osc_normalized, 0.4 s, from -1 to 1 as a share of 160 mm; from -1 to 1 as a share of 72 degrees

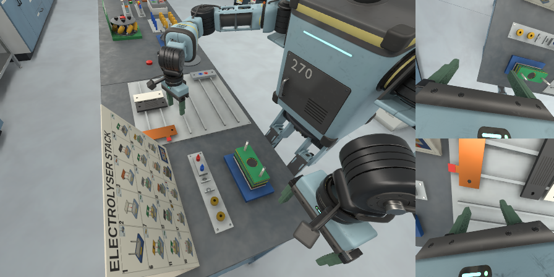R 509 -249 89, 0 0 -100, 26 -97 0, 65. L 474 336 226, 0 0 -100, -13 -99 0, 110. Base. Camera 713 333 619, -35 -54 -76, -88 48 6

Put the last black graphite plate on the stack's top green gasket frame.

[0.168, -0.478, -0.127, 0.000, 0.000, -0.228, -0.19, 0.000, 0.000, 0.000, 0.000, 0.000, 0.000, -1.00, 0.000, 0.000, 0.000]
